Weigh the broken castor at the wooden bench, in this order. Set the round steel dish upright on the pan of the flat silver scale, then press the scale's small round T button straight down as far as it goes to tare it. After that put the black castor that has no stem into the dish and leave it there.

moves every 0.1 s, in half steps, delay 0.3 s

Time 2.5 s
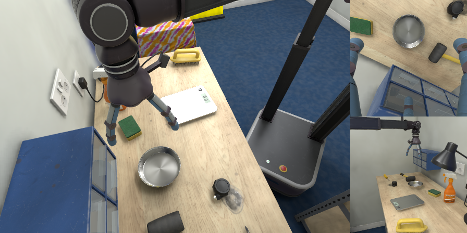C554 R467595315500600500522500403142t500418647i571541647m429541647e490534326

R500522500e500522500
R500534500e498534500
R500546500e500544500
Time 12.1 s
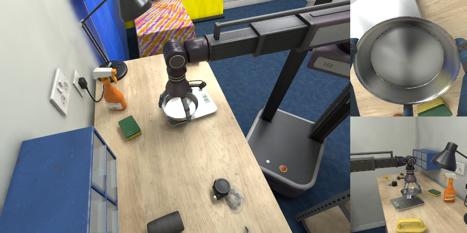C554 R488659379500600500439500420142t500418645i569538647m433537647e512597381

hold
Rt500516505i484488505m517488505
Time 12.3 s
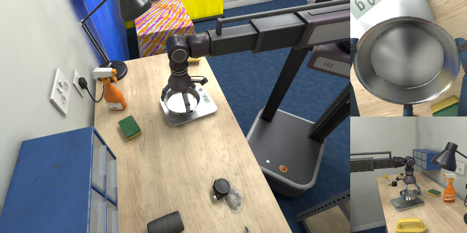C554 R490659384500600500433500425142t500418645i569538647m433537647e514597387

R500500500500500500500
hold
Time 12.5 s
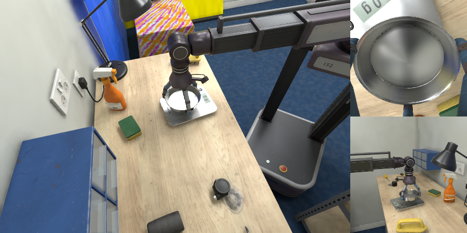C554 R491659387500600500431500427142t500418645i569538647m433537647e516597390

hold
R500510500e500512502
R500522500e500524500
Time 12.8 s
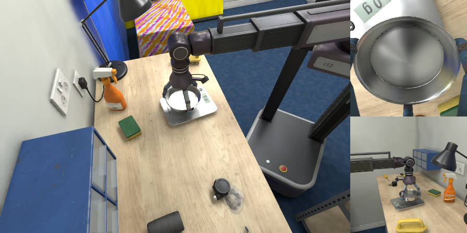C554 R491659387500600501431501428142t500417645i569538647m433537648e516597390

R500532500e500534500
R500528500e500530500
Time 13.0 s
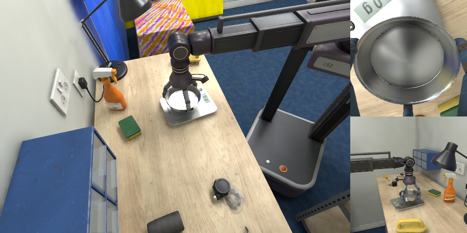C554 R491659387500600500431500428142t500417645i569538647m433537648e516597390

hold
hold
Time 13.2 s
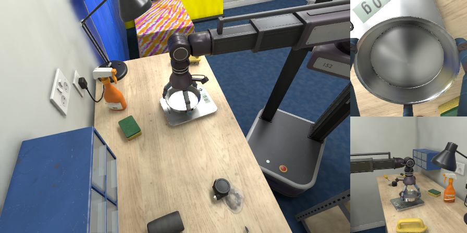C554 R491660387500600500431500428142t500417645i569538647m433537648e516599390

Rt500517505i485489505m517487505
hold
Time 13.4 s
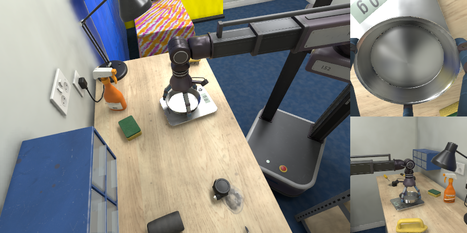C554 R491663387500600500431500428142t500417645i569538647m433537648e516602390

hold
R498500500
